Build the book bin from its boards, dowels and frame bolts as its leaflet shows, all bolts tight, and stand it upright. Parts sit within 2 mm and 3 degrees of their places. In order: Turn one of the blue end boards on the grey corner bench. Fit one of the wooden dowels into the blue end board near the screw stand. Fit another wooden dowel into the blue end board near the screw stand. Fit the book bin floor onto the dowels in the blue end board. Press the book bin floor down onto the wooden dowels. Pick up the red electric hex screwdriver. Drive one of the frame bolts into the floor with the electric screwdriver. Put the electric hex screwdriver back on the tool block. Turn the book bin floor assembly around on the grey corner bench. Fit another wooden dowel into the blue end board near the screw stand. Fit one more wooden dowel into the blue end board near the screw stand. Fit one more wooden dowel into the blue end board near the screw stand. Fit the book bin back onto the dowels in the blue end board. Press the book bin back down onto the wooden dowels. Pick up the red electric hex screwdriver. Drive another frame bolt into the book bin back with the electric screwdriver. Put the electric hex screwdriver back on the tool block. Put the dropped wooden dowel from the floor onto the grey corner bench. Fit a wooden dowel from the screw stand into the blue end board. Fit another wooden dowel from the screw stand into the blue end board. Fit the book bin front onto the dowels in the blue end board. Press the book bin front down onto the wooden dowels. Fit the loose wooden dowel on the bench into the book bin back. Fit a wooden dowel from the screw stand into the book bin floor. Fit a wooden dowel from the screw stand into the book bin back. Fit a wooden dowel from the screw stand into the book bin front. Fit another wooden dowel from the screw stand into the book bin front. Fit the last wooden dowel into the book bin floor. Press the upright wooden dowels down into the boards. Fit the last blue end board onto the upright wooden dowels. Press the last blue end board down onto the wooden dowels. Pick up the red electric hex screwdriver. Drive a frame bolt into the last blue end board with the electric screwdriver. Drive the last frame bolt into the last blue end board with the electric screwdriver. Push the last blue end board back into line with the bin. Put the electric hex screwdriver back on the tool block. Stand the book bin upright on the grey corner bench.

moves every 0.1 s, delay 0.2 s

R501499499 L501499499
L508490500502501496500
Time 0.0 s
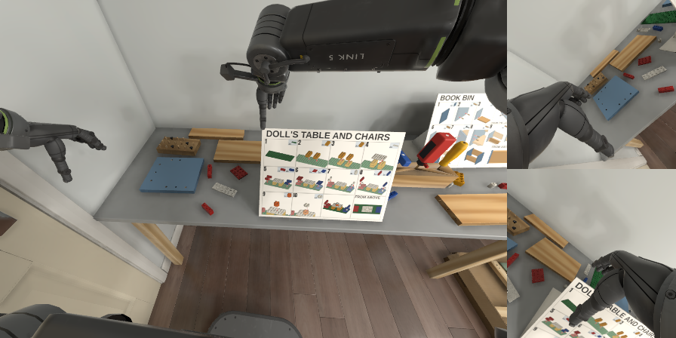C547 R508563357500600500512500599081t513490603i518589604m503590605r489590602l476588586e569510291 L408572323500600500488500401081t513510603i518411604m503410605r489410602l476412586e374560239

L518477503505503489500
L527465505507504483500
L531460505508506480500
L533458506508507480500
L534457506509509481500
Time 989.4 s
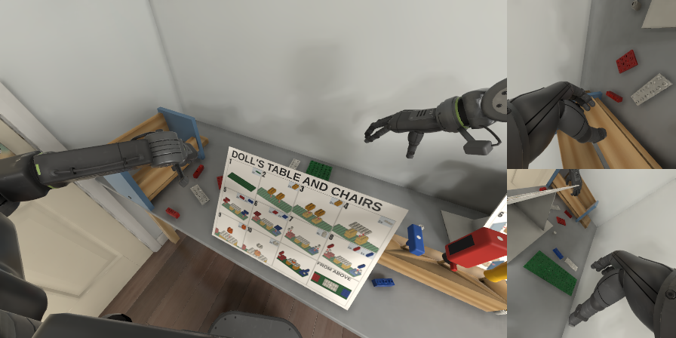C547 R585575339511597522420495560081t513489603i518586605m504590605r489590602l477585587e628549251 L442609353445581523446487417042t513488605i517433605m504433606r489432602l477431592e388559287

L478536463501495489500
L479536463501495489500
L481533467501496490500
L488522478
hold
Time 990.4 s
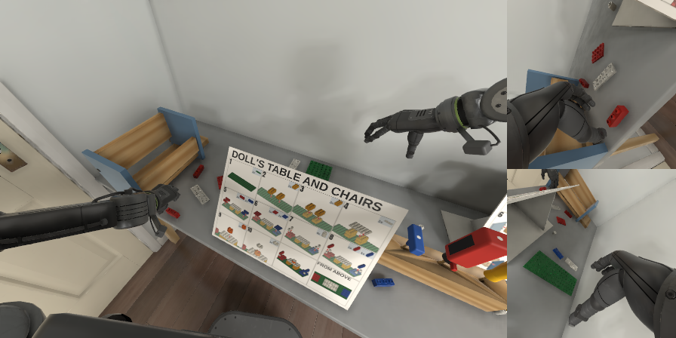C547 R585575340511597522420495560081t513489603i518586605m504590605r489590602l477585587e628549251 L430631332463591520453500412042t513488605i517433605m504433606r489432602l477431592e377561265

L500509500
L500513499
L500517499
L500520499
L500520499
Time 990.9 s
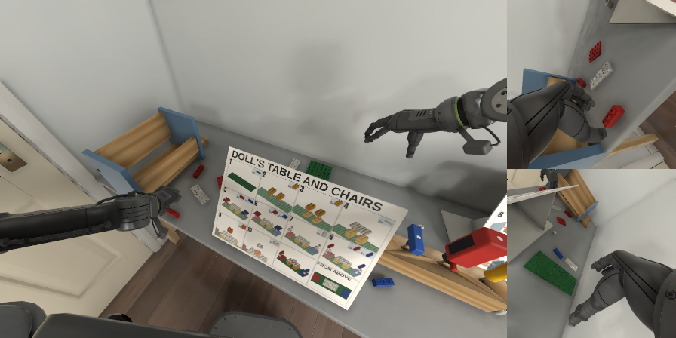C547 R585575340511597522420495560081t513489603i518586605m504590605r489590602l477585587e628549251 L430634332462590520453500412042t513488605i517434605m504433606r489432602l477431592e377562266

L500517499
L500513499
L500509499
L500505499
hold
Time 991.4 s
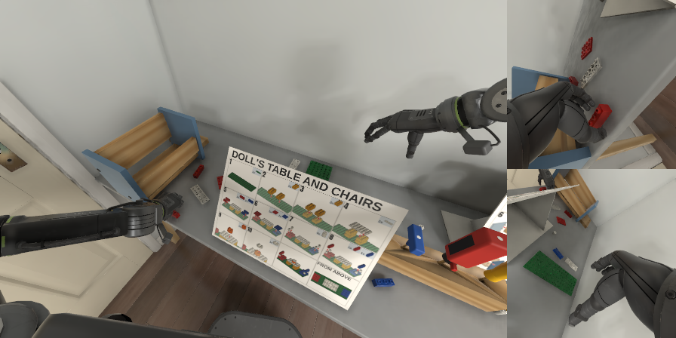C547 R585575340511597522420495560081t513489603i518586605m504590605r489590602l477585587e628549251 L431642332462591520453500412042t513488605i517434605m504433606r489432602l477431592e379565268

hold
L500500499
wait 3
Lt500495500i500505500m500505500r500505500l500505500
hold
Li500505500m500506500r500505500l500505500
Lt500496500i500505500m500506500r500505500l500505500
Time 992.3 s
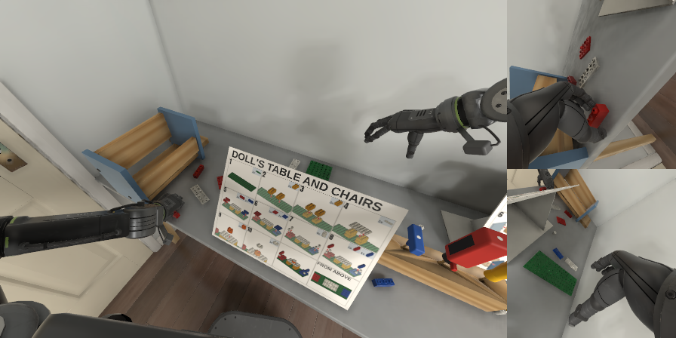C547 R585575340511597522420495560081t513489603i518586605m504590605r489590602l477585587e628549251 L431643332462591520453500412041t513488605i517434605m504434606r489433602l477432592e379566269

Lt500496500i500505500m500506500r500505500l500505500
Lt500496500i500505500m500506500r500505500l500505500
Lt500496500i500505500m500506500r500505500l500505500
Lt500496500i500505500m500506500r500505500l500505500
Lt500495500i500506500m500506500r500505500l500505500
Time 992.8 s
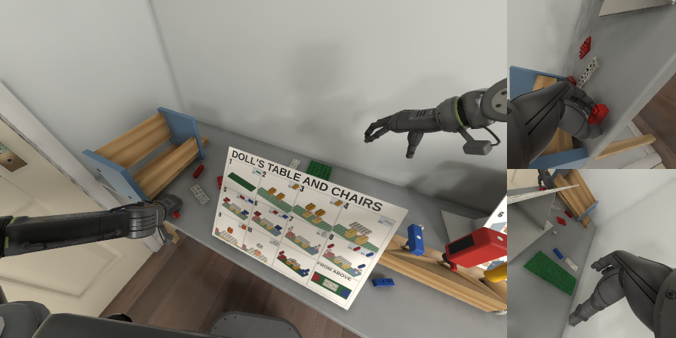C547 R585575340511597522420495560081t513489603i518586605m504590605r489590602l477585587e628549251 L431643332462591520453500412025t513481605i517443605m504443606r489442602l477440592e379566269

Lt500495500i500506500m500506500r500505500l500505500
Lt500495500i500506500m500506500r500505500l500505500
Lt499500500i500506500m500501500r500505500l500505500
Lt500495499i500502499m500502499r500508500l500507500
Lt500490497i500504498m500502498
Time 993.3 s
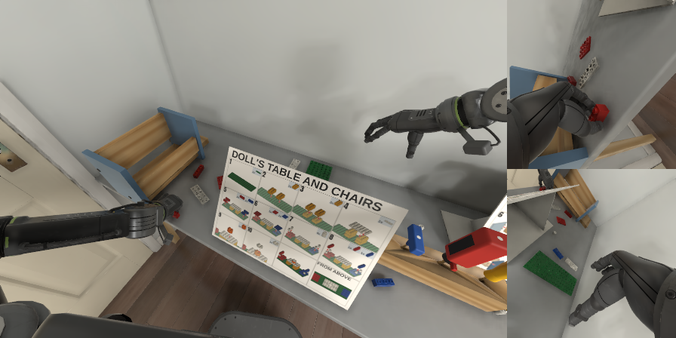C547 R585575340511597522420495560081t513489603i518586605m504590605r489590602l477585587e628549251 L431643332462591520453500412014t513476605i517450606m504451606r489448602l477447592e379566269

Lt501485495i500505497m500504498
Lt501486496
Li500507497m500505498r501502499l500502500
Li499508498
hold
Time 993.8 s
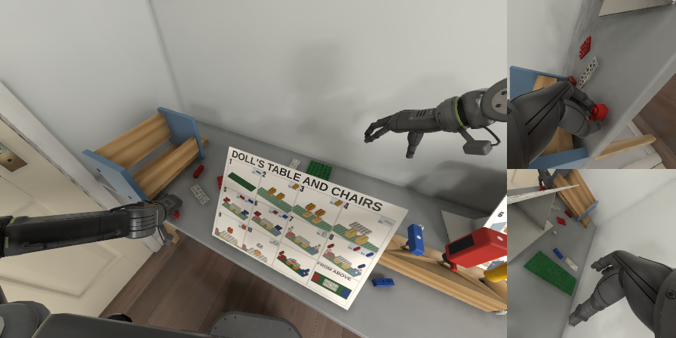C547 R585575340511597522420495560081t513489603i518586605m504590605r489590602l477585587e628549251 L431643332462590520453500412011t513475604i518450605m503451606r489456603l476455592e379566269

hold
L499498500500505500500
L499497501500510500500
L499497501500515500500
L499498501500518500500
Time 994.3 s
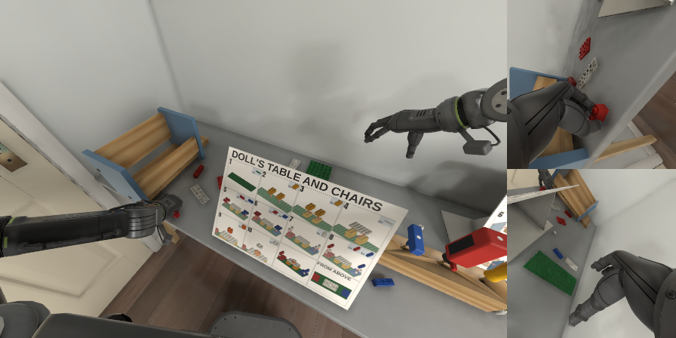C547 R585575340511597522420495560081t513489603i518586605m504590605r489590602l477585587e628549251 L431643332463590521451500413011t513475605i517451606m503452606r490456602l476457592e379566269

L500499501500520499500
L499499502500520499500
L499499502500520500500
L499499502500520500500
L499500502500520500500t500487496r499500500
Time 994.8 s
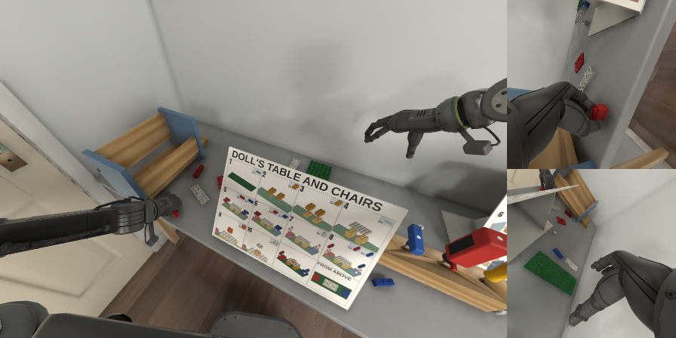C547 R585575340511597522420495560081t513489603i518586605m504590605r489590602l477585587e628549251 L431642333470591530429500430011t513475605i517451606m503452606r490457602l476457592e377563265

L499500502500520500500
L499499502500520500500
L499499502500520500500
L499500502501519499500
L500501502501516499500
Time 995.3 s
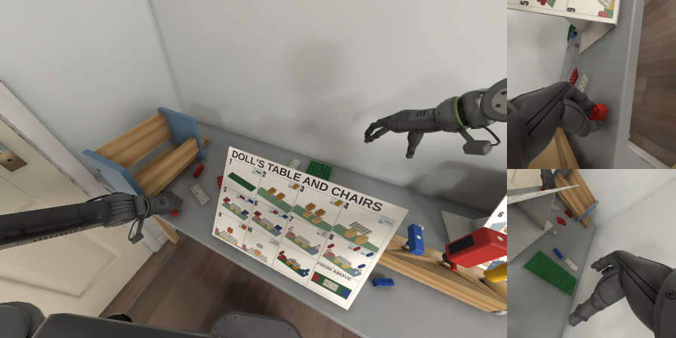C547 R585575340511597522420495560081t513489603i518586605m504590605r489590602l477585587e628549251 L431643334480591537411499454011t513475604i517451606m503452606r489456602l476457592e376561263

L500501502501511500500
hold
L500500499500502500500
hold
hold
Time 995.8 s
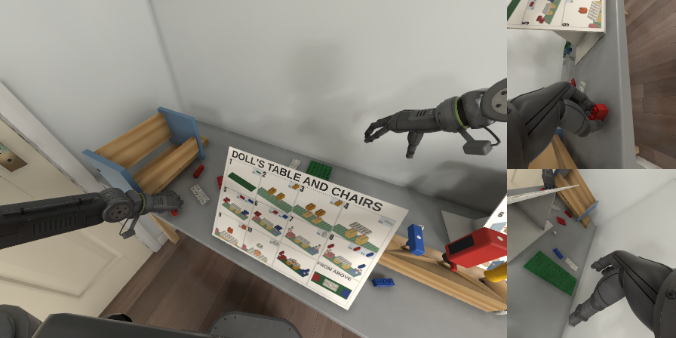C547 R585575340511597522420495560081t513489603i518586605m504590605r489590602l477585587e628549251 L431643336488590541404500471011t513475604i517451606m503452606r489456602l476457592e377560264

hold
Lt499490498i500506498m500503499
Lt500497499i500502499m500501499
Lt500501500i500499500m500499500r500499500l500499500
Lt500501500i500498500m500499500r500498500l500498500
Lt500501500i500498500m500498500r500497500l500497500
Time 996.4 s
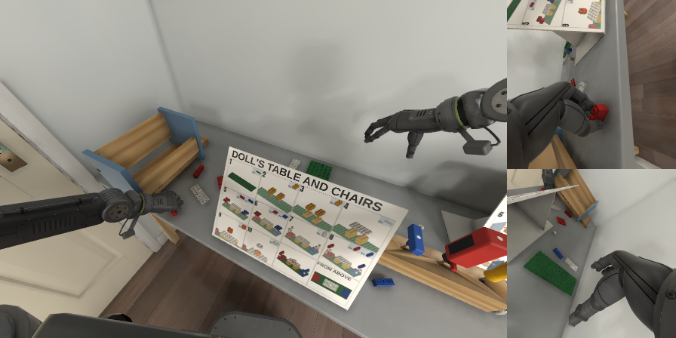C547 R585575340511597522420495560081t513489603i518586605m504590605r489590602l477585587e628549251 L430643335488591541404500472012t513475605i517450606m503452606r489456602l476457592e377560264

Lt500502500i500498500m500497500r500497500l500497500
Lt500505500i500493500m500493500r500493500l499493500
Lt500510500i500489500m500488500r500487500l500484500
Li500489500m500488500r500483500l500484500
Lt500505499m500492499
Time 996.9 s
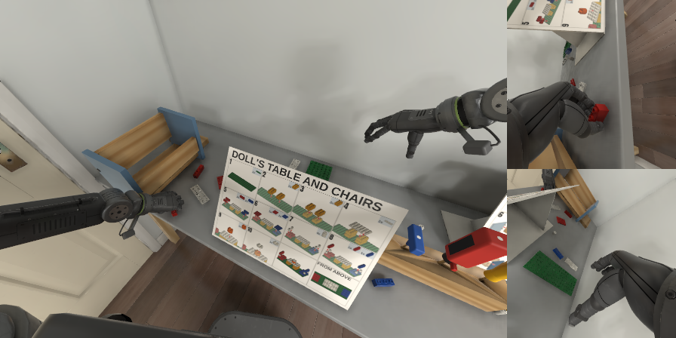C547 R585575340511597522420495560081t513489603i518586605m504590605r489590602l477585587e628549251 L430643335488591541404500471019t513478605i517447606m503447606r489452602l476452592e377560264

Lr501493500l501493500
Ll501496500
hold
hold
Li501500499
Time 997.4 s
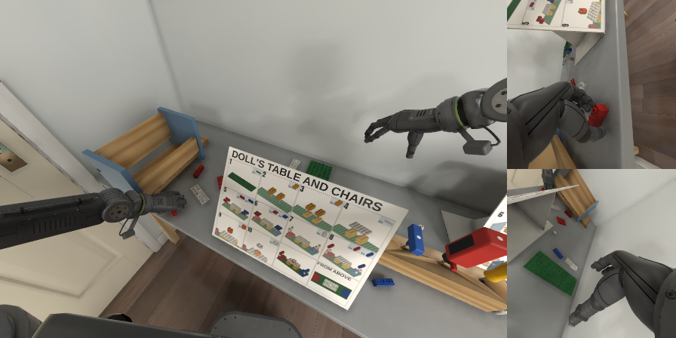C547 R585575340511597522420495560081t513489603i518586605m504590605r489590602l477585587e628549251 L431643335488591541404500471038t513486604i517436606m503436605r490436602l477434592e377560264

hold
Lt500500501
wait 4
L501499500
hold
hold
hold
L501494498
L501486497
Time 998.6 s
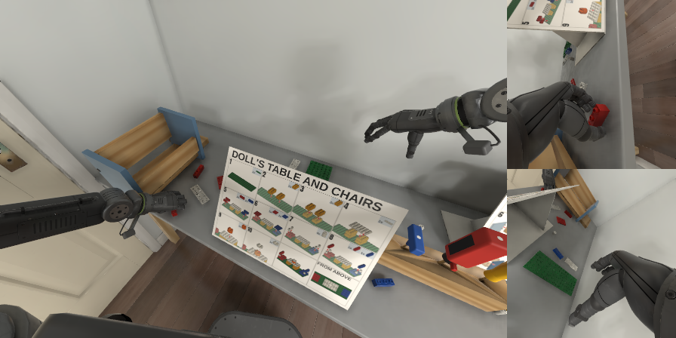C547 R585575340511597522420495560081t513489603i518586605m504590605r489590602l477585587e628549251 L431643336488591541404500471038t513486605i518436605m503436605r490436602l477434592e377560264

L502475496
L502466494
L501458491
L500452487
L498447484
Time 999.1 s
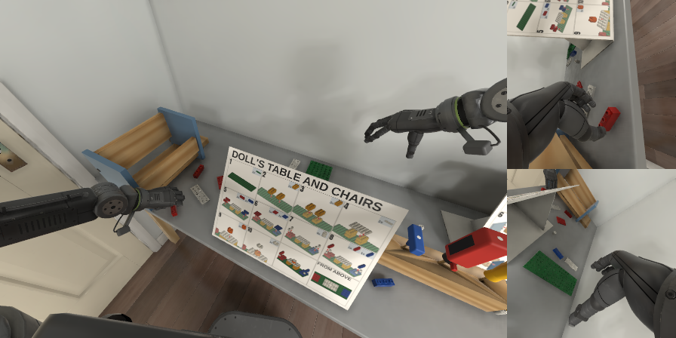C547 R585575340511597522420495560081t513489603i518586605m504590605r489590602l477585587e628549251 L431634334488591541404500471038t513486605i518436605m503436605r490436602l477434592e375558260

L497444481e496496463
L496442479e498499463
L496441479e498502465
L496441479e500501471
L496445480e501502477
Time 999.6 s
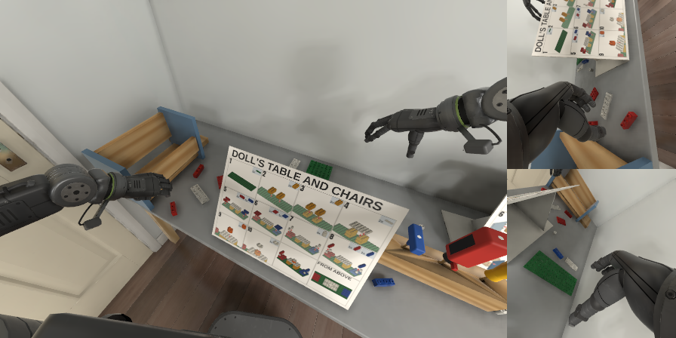C547 R585574340511597522420495560081t513489603i518586605m504590605r489590602l477585587e628549251 L430610327488590541404500471038t513486605i518436605m503436605r490436602l477434592e373555246

L497462485e501504484
L498480492e500503492
hold
hold
hold
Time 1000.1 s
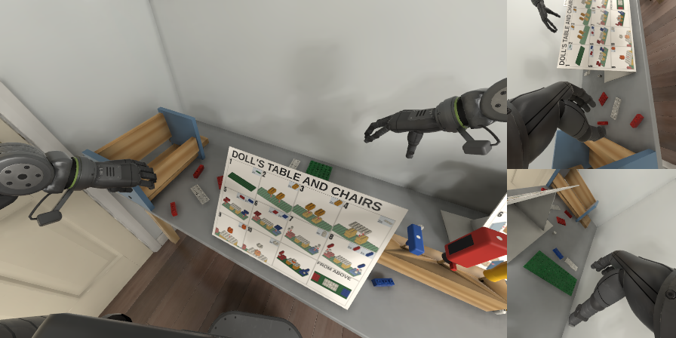C547 R585575340511597522420495560081t513489603i518586605m504590605r489590602l477585587e628549252 L429593321488590541404500471038t513486605i518436605m503436605r490436602l477434592e373557236

hold
hold
hold
hold
hold
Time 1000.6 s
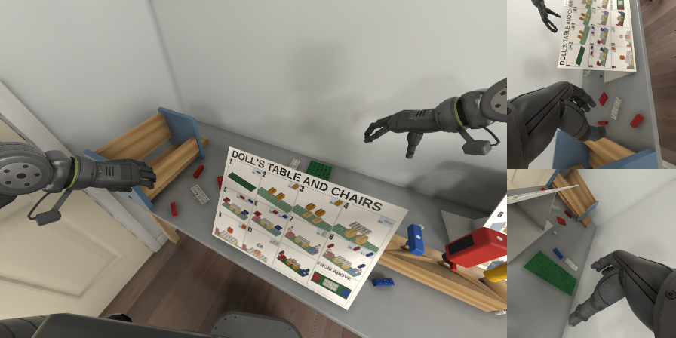C547 R585575340511597522420495560081t513489603i518586605m504590605r489590602l477585587e628549251 L429593321488591541404500471038t513486605i518436605m503436605r490436602l477434592e373556236

hold
hold
hold
hold
hold
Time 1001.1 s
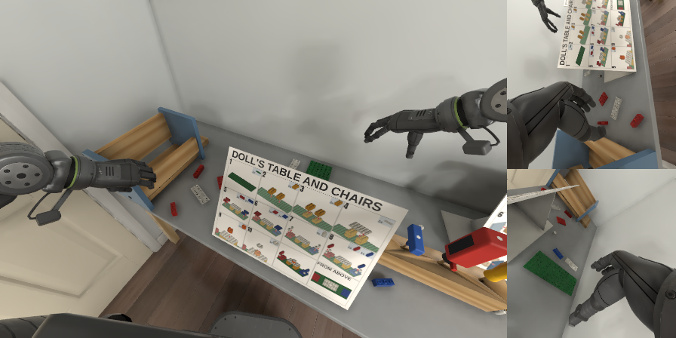C547 R585575340511597522420495560081t513489603i518586605m504590605r489590602l477585587e628549251 L429593321488591541404500471038t513486605i518436605m503436605r490436602l477434592e373556236

done
